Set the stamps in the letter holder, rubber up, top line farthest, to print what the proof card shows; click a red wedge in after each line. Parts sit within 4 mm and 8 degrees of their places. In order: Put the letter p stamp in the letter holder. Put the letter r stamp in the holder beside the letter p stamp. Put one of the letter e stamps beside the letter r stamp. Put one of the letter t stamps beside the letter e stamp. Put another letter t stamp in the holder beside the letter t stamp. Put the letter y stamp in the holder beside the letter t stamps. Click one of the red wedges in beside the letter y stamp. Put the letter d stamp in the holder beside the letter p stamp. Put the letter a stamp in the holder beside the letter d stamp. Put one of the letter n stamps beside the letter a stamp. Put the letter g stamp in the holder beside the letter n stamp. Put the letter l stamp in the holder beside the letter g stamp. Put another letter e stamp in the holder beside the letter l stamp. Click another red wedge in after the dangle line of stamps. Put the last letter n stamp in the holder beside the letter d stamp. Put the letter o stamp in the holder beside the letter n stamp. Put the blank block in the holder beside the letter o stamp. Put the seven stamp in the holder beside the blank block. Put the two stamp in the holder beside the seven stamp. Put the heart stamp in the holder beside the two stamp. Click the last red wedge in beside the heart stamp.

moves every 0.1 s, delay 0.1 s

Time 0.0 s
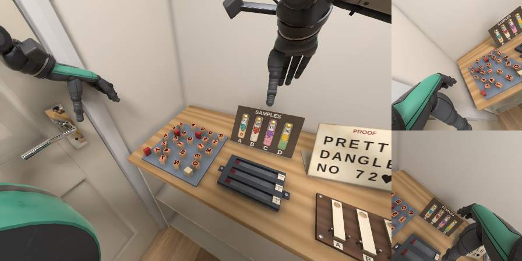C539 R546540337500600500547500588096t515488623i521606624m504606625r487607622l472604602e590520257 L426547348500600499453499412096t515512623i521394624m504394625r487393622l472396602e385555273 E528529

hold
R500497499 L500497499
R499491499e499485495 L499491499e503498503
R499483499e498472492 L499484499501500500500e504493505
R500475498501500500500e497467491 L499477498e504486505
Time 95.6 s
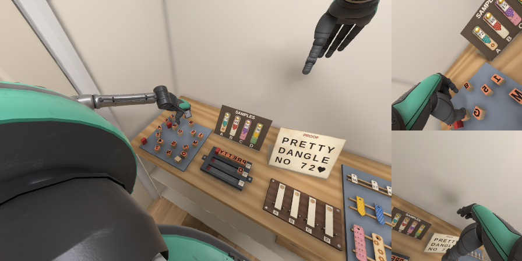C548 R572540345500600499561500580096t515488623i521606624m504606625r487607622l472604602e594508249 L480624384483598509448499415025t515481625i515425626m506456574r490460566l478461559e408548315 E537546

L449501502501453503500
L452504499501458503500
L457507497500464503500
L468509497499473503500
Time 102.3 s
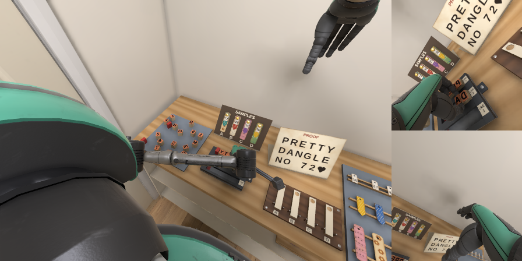C548 R572539345500600499561500580096t515488623i521606624m504606625r487607622l472604602e594508249 L538635324479597509447496415010t516470624i515437625m507455563r489457555l478458551e450588310 E537546

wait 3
L500501500t500492498i501508498
Lt500499500i500501500
L500501500t500501500i500499500
Lt500501500i500498500
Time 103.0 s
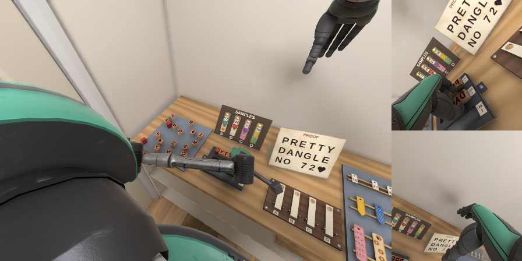C548 R572539345500600499561500580096t515488623i521606624m504606625r487607622l472604602e594508249 L538636324481597512447500415012t515472624i515435626m507455563r489457555l478458551e449589309 E537546

Lt500502500i500498500
L499500499t500503500i500497500
L499499499t500509500i500491500m500501504r500501502l500501501
L499498499t500510500i500489500m500502507r500502506l501502505
L499495499t500506500i500489500m500502507r500501504l501501504
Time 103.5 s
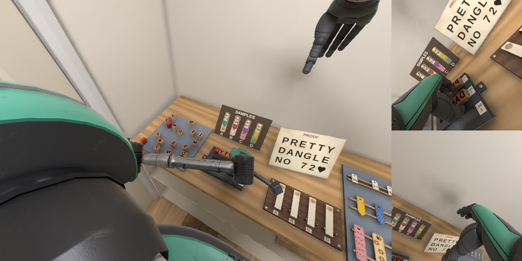C548 R572539345500600499561500580096t515488623i521606624m504606625r487607622l472604602e594508249 L538636323481597512447500415017t515476624i515432625m507455564r489457556l478458551e449589309 E537546

L500493500t500501500i500491500m499500506r500502506l501502504
L500486501m499499504r500501505l501502503
L500479501m500499503l501501503e502495507
L498477501i500499500m500500502
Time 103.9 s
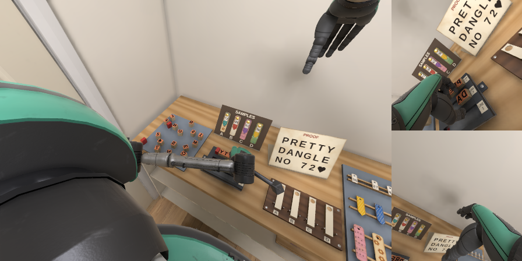C548 R572539345500600499561500580096t515488623i521606624m504606625r487607622l472604602e594508249 L538633323481597512447500415026t515481624i515423625m506457572r490460563l479461557e449588309 E537546

L493479502500499500500i500503500r500500502l500500501
L482486505500497499500i500504500l500500501
L470493509499496498500l500500501
L457498513498495496500i500502500
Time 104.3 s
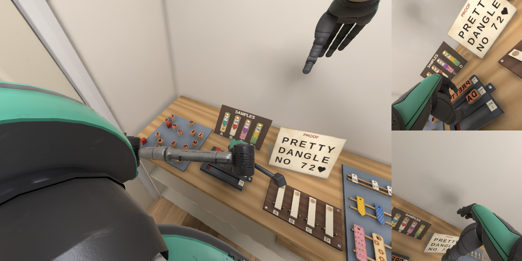C548 R572539345500600499561500580096t515488623i521606624m504606625r487607622l472604602e594508249 L534624324481598512449500414026t515481624i515424625m506457574r490460566l478461559e446586312 E537546

L447499516497493495500
L442500518497492496500e440460502
L441500519497492496500e442446503
L441500519498492495500
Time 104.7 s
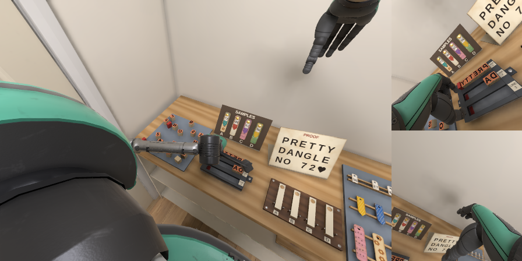C548 R572539345500600499561500580096t515488623i521606624m504606625r487607622l472604602e594508249 L513624331487599506457500410025t515481624i515425625m506457574r490460566l478461559e423574312 E537546

L441500518498492495500
L441500518498492495500
L442500517498492495500
L448503516498493496500
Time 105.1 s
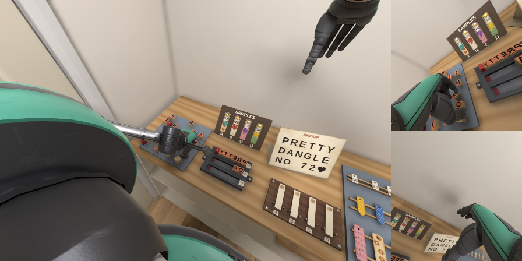C548 R572539345500600499561500580096t515488623i521606624m504606625r487607622l472604602e594508249 L488624339494600502468501405025t515481624i515425625m506457574r490460566l478461559e404541313 E537546

L456506514498494497500
L470509510499495498500
L483510505
L492509502500499500500
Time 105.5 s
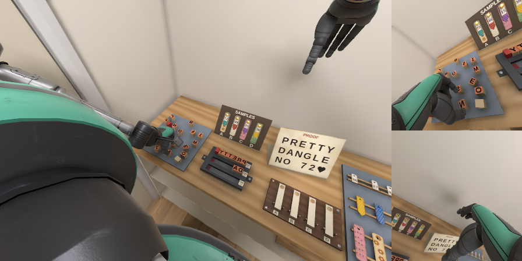C548 R572539345500600499561500580096t515488623i521606624m504606625r487607622l472604602e594508249 L470626344500600500476500403025t515481624i515425625m506457574r490460566l478461559e405517313 E537546

L497506501
L500503500
hold
L500500500
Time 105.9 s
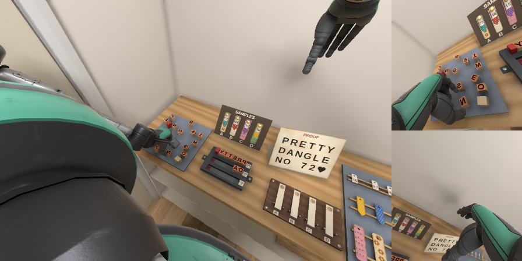C548 R572539345500600499561500580096t515488623i521606624m504606625r487607622l472604602e594508249 L468629345500600500477500403025t515481624i515425625m506457574r490460566l478461559e405519313 E537546

hold
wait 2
L500504500t500495500i500505500
L500508501
L500510501i500505500
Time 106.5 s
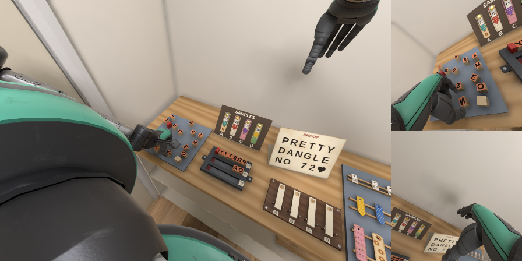C548 R572539345500600499561500580096t515488623i521606624m504606625r487607622l472604602e594508249 L468631345500600500477500403021t515478624i515428625m506457574r490460566l478461559e404520313 E537546

L500510500t500496500i500505500
L500509500t500496500i500505500
L500507500t500496500i500505500
L500505500t500496500i500505500
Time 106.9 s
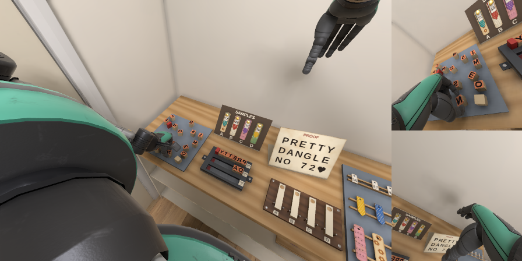C548 R572539345500600499561500580096t515488623i521606624m504606625r487607622l472604602e594508249 L468635345500600500477500403013t515473624i516434625m506457574r490460566l478461559e404525313 E537546

L500503500t500495500i500505500
Lt500498499i500503499
L500500500500501499500t501493498i501507498m500500498r500500498l501499499
Lt501487496i502512496m500500497r500500497l501500497
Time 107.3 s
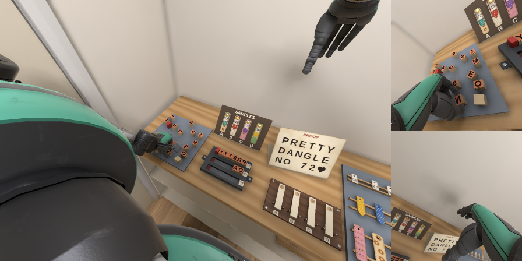C548 R572539345500600499561500580096t515488623i521606624m504606625r487607622l472604602e594508249 L468636345500600500477500403011t515472625i515436626m506457574r490460566l478461559e404526313 E537546

L500499500500500500500t501486496i502513496m500500497l501500497
L500497499t501485496i502514495m500500497r500500497l501500497
L500493499t501486496m500500497r500500497
L500485500m500500497r500500497l500500498
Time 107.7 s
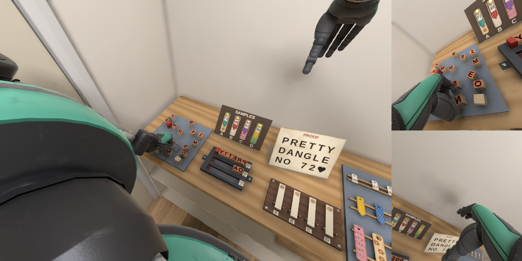C548 R572539345500600499561500580096t515488623i521606624m504606625r487607622l472604602e594508249 L468635345500600500477500403009t515471624i516437625m506456570r490460562l479461556e404526313 E537546

L501478500i501513496m500500497r500500497l500500498
L503476499
L507478497500501500500m500500497r500499497l500499498
L520485495499503501500
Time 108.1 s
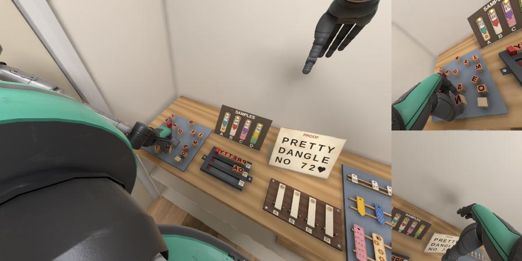C548 R572539345500600499561500580096t515488623i521606624m504606625r487607622l472604602e594508249 L469627345500600500477500403009t515471624i515437625m506456567r490460559l479461553e405517313 E537546

L534493492497505502500m500500497r500499498
L547498489496507502500m500499498r500499498l500499499
L557499488496508502500
L561500487496508502500e511597496
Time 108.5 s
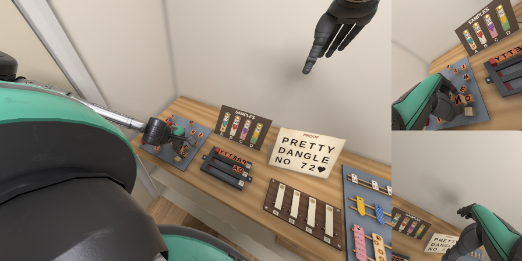C548 R572539345500600499561500580096t515488623i521606624m504606625r487607622l472604602e594508249 L485624341497600496469495405010t515471624i515437625m506456563r490458557l478459552e404527314 E537546

L562500487496509502500r500499499l500499499
L564500486496510501500
L564501484495510501500
L560504485496508501500
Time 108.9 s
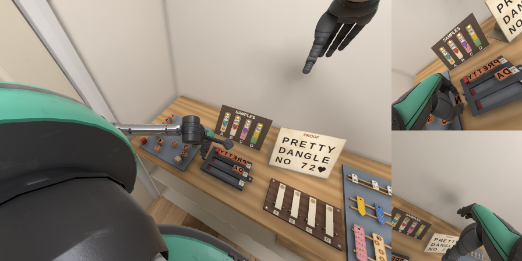C548 R572539345500600499561500580096t515488623i521606624m504606625r487607622l472604602e594508249 L512624335494599489457488411010t515471624i515437625m506455563r490457556l478458550e415565313 E537546

L552508486497507501500
L537511489498505500500
L522512493
L511511496
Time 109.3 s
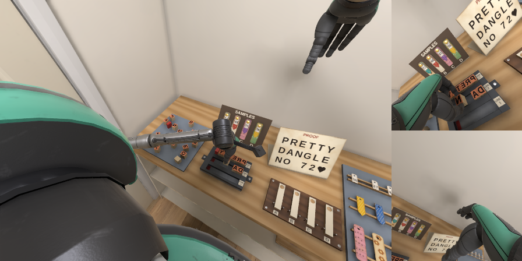C548 R572539345500600499561500580096t515488623i521606624m504606625r487607622l472604602e594508249 L531628329491598485449483416010t515471624i515437625m506455563r490457556l478458550e436581313 E537546

L504509497
L501505499500500500500
hold
hold
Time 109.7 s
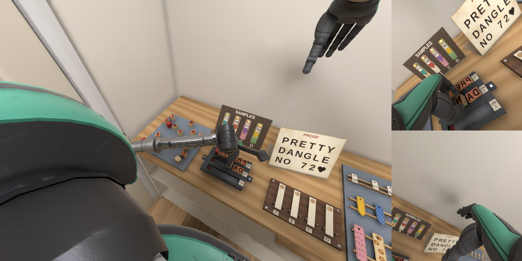C548 R572539345500600499561500580096t515488623i521606624m504606625r487607622l472604602e594508249 L533631329491599486449483416010t515471624i515437625m506455563r490457556l478458550e439583312 E537546

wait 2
L500501499
L501502498501501500500
L501503497
L501504498501500500500
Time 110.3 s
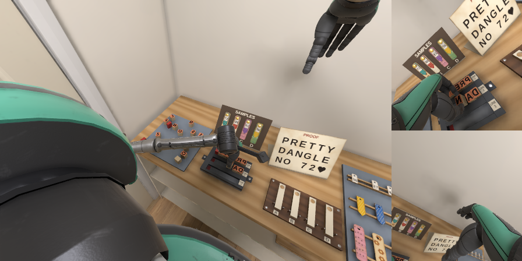C548 R572539345500600499561500580096t515488623i521606624m504606625r487607622l472604602e594508249 L533631328491599486448484416010t515471624i515437625m506455563r490457556l478458550e439583312 E537546

L501504499
L502503500501500499500
L502503500503500498500
L500503498506500497500e494499499
